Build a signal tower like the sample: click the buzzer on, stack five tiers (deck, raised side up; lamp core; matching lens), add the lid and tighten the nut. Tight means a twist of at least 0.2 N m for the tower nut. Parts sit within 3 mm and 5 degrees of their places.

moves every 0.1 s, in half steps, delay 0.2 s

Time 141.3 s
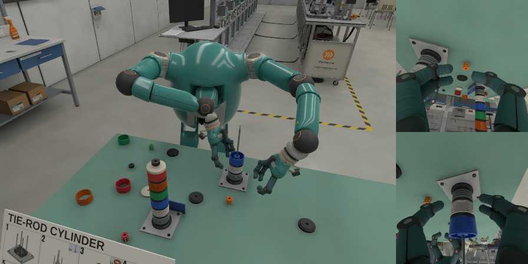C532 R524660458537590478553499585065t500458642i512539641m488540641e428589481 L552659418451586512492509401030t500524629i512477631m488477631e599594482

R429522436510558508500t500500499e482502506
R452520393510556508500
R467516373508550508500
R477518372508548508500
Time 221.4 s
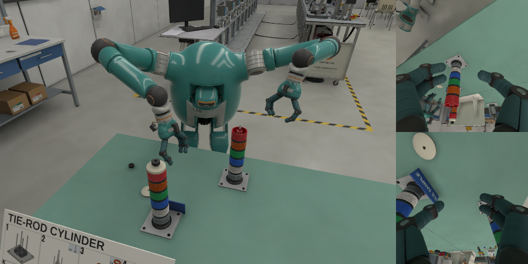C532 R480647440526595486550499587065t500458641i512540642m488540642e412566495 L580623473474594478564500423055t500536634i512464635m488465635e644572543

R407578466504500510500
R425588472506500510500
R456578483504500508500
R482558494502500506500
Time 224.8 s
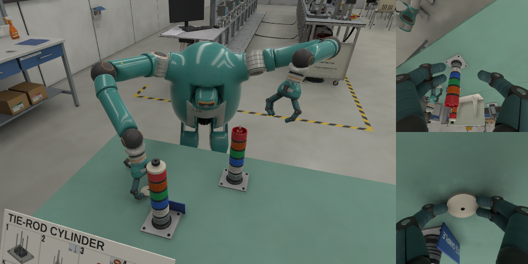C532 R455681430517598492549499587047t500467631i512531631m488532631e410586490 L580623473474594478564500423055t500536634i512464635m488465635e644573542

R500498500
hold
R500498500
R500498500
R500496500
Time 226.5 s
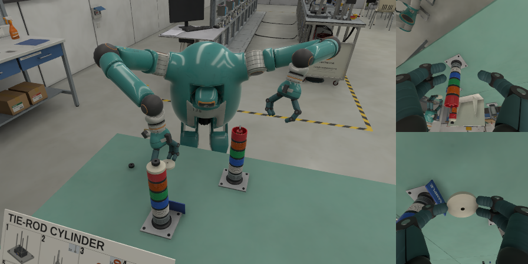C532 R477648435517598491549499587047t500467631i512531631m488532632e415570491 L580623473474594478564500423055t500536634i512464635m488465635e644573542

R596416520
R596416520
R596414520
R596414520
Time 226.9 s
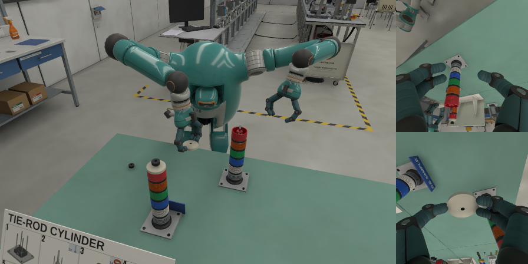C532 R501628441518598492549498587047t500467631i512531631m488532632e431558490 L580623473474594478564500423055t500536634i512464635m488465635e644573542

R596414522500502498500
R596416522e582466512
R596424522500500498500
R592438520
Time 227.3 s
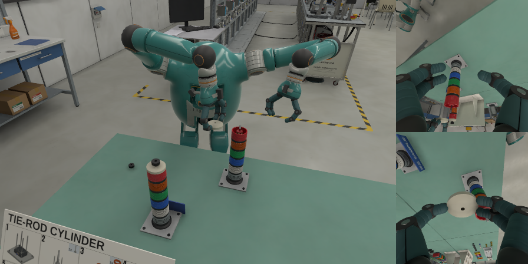C532 R519611445518598492550498587047t500467631i512531631m488532632e443553490 L580623473474594478564500423055t500536634i512464635m488465635e644573542

R576462516
R554484511
R528496505
hold
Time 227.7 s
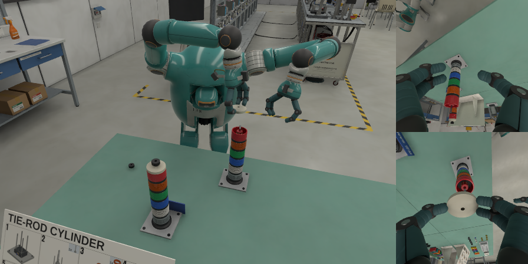C532 R538600450518598492549497587047t500467631i512531631m488532632e464549493 L580623473474594478564500423055t500536634i512464635m488465635e644573542

R500500500
hold
hold
hold
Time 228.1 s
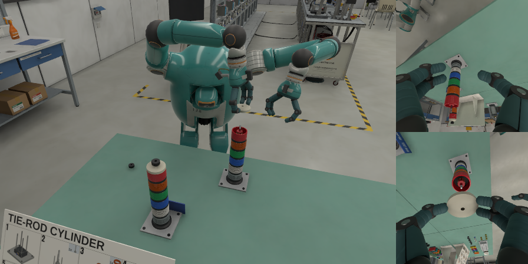C532 R539600450519598492549497587047t500467631i512531631m488532632e465549493 L580623473474594478564500423055t500536634i512464635m488465635e644573542

hold
R500520500
R500542500
R498558500502500500500
R498560500
R498552500
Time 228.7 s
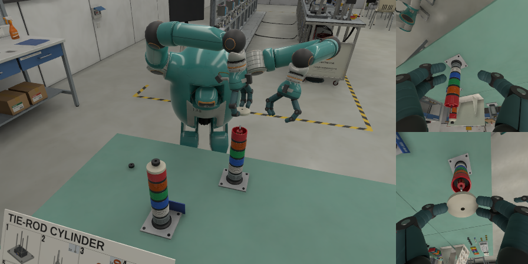C532 R539605450519598492549497587047t500467631i512531631m488532632e464551492 L580623473474594478564500423055t500536634i512464635m488465635e644573542

R500536500
R500528500
R500526500
R498524500
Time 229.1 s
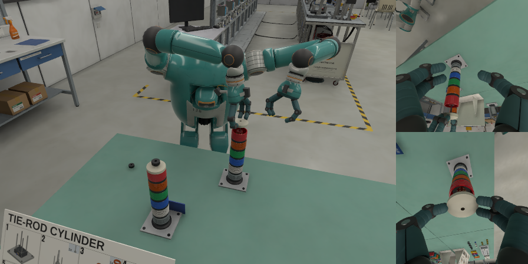C532 R539615450519598493550497587047t500467631i512531631m488532632e462554490 L580623473474594478564500423055t500536634i512464635m488465635e644573542

R500522500
R500514500
hold
hold
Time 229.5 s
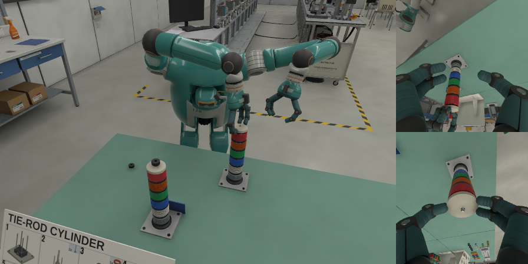C532 R539621450519598493550497587047t500467631i512531631m488532632e462556489 L580623473474594478564500423055t500536634i512464635m488465635e644573542

R500500500t500503499i500497499m500496499
Rt500501500i500499500m500499500
R500498500t500499502i500502500m500502502
R498496502t500498504i500503503m500503505
R486484508t500498504i500504504m500504505
R470474517
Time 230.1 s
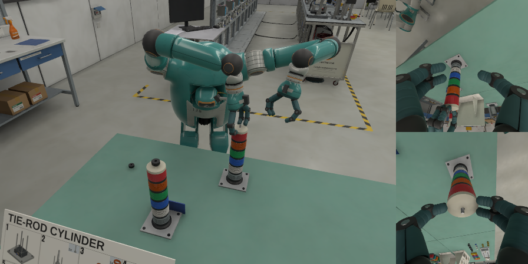C532 R539621450519598493550497587050t500466633i512532631m488533633e462556489 L580623473474594478564500423055t500536634i512464635m488465635e644573542

R441476529t500499501i500503504e438466517
R413490540500496500500t500499500i500501502e410466522
R393512534502484502500
R382534525502474506500
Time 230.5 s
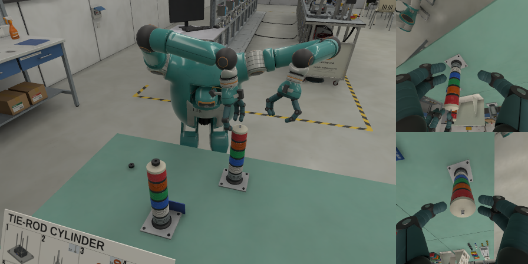C532 R532617453519598493550497587055t500464636i512536635m488536637e454552491 L580623473474594478564500423055t500536634i512464635m488465635e644573542

R378548515500468508500
R380550511500468508500
R380550511500468508500t500499500
R380550513500468508500e413528528
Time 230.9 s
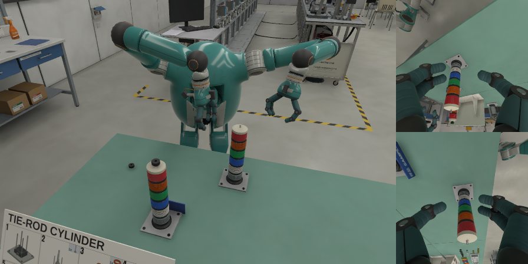C532 R507623459517598495534499594056t500463636i512537636m488536637e431552494 L580623473474594478564500423055t500536634i512464635m488465635e644573543

R382552513500468508500e419526534
R382552513500468508500
R380550511500468508500
R380550511500468508500
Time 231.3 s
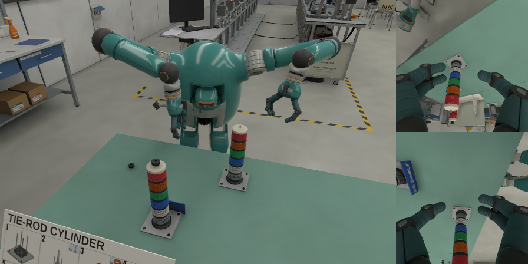C532 R481634461513599498511501599057t500462636i512537636m488536637e411558500 L580623473474594478564500423055t500536634i512464635m488465635e644573543

R380552513500468508500
R382554513498468508500e443530551
R390564512498466508500e455526545
R402576510500464508500
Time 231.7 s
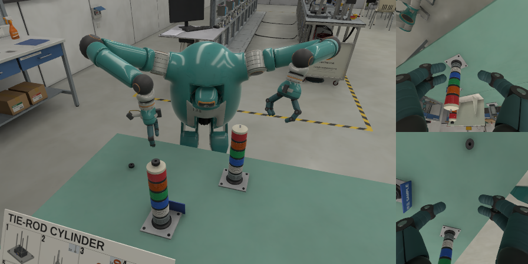C532 R455645464508600500487501599057t500462636i512537636m488536637e395567510 L580623473474594478564500423055t500536634i512464635m488465635e644573543

R426592508500464510500
R452600503498468508500
R476584503498476506500
R492558502498484504500
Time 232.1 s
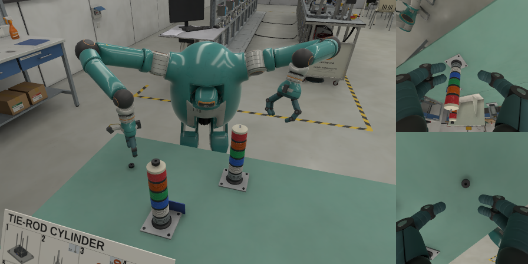C532 R434661466503600501461500592057t500462636i512537636m488536637e387574517 L580623473474594478564500423055t500536634i512464635m488465635e644573543

R500528500498492502500
R500508500
R500500500500500500500
hold
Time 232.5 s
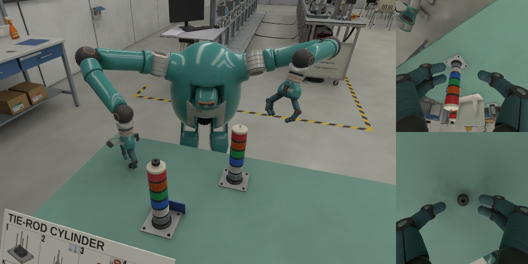C532 R431675466500600500449500586057t500462636i512537636m488536637e387578514 L580623473474594478564500423055t500536634i512464635m488465635e644573542

R500502500t500502497i500496494m500496494
R498510502t500512493i500488494m500489493
R498520502t500512494i500488495m500489495
R498520502m500492498
R500518500
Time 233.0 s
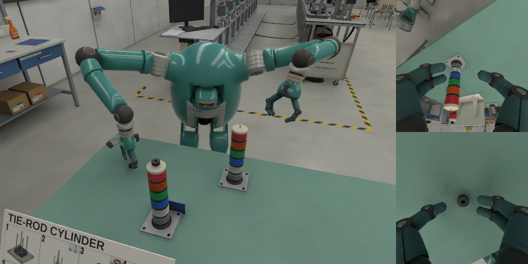C532 R431676466500600500449500586048t500466633i512532632m488531632e387579513 L580623473474594478564500423055t500536634i512464635m488465635e644573542

R500514500t500502500i500498500
R500512500e506500492
R500508500m500499500
R500506500
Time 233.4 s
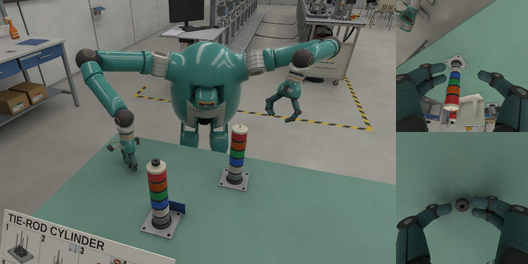C532 R431680466500600500449500586031t500475629i512523630m488524631e388580512 L580623473474594478564500423055t500536634i512464635m488465635e644572543

hold
R500502500
hold
hold
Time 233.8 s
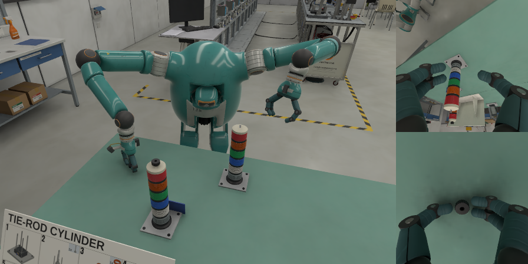C532 R431681466500600500450500586030t500476629i512523630m488523631e388580511 L580623473474594478564500423055t500536634i512464635m488465635e644572543

Rt500504500i500496500m500496500
R500502500i500495500m500495500
Rt500504500i500495500m500495500
Rt500503500i500495500m500495500
Rt500503500i500495500m500495500
Rt500503500i500495500m500495500
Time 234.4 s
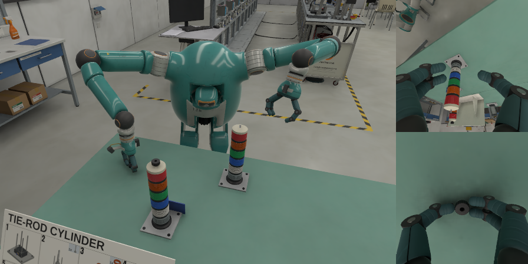C532 R431682466500600500450500586023t500479630i512519630m488519631e388580511 L580623473474594478564500423055t500536634i512464635m488465635e644572543

Rt500499500i500500499m500499500
Rt500502498i500499499m500499499
Rt500505497i500497498m500497498
Rt500506496i500496498m500496497
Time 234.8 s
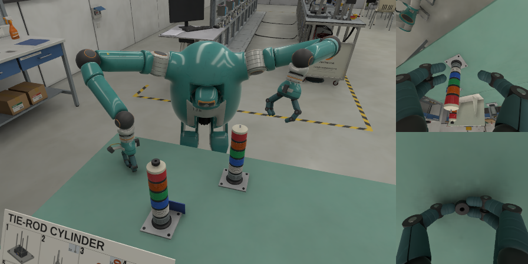C532 R431682466500600500450500586018t500480630i512515631m488516631e388580511 L580623473474594478564500423055t500536634i512464635m488465635e644572543

R500498500t500505497
R500494500500498500500t500506498i500495499m500494498
R500476500500494500500i500495498
R504456498500486500500
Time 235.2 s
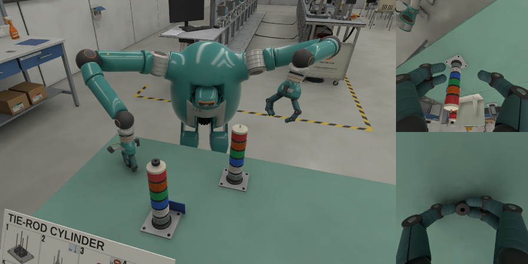C532 R431681466500600500449500586016t500482628i512515630m488515630e388580511 L580623473474594478564500423055t500536634i512464635m488465635e644572543

R522436496500466500500
R546424493500446500500
R574426488502436500500e529470475
R592434484502436500500e549468455
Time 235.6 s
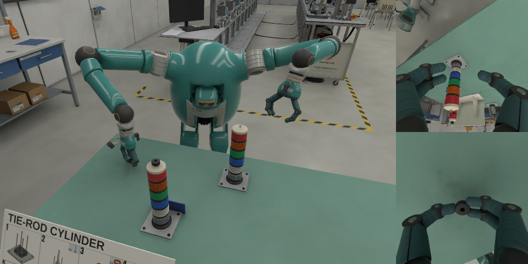C532 R434670466500600499434501575016t500482629i512514630m488515631e388576513 L580623473474594478564500423055t500536634i512464635m488465635e644572543

R600438482500434502500
R602436482500434500500
R602438484502436500500
R600438484502436500500
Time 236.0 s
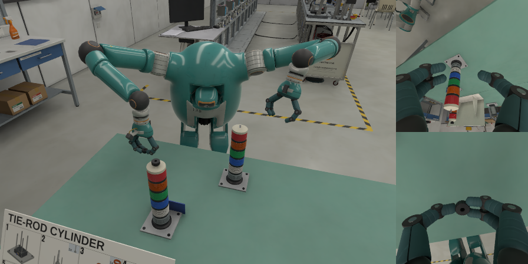C532 R451658463500600499409500541016t500482629i512514630m488515631e396571506 L580623473474594478564500423055t500536634i512464635m488465635e644573542

R602438484500434500500e569474461
R602438484500434500500e573472464
R600438484500436500500
R602438484500436500500
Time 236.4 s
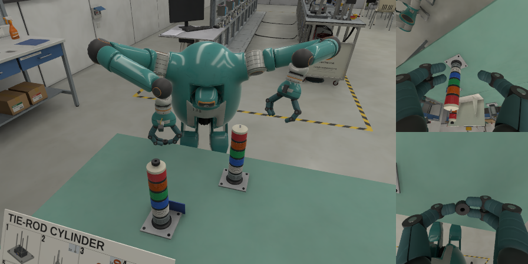C532 R473644460500600500400500492016t500482629i512514630m488515631e410566496 L580623473474594478564500423055t500536634i512464635m488465635e644573542

R602440484500434500500
R600438484500434500500
R600436484500434500500
R600438486500436500500e594488488
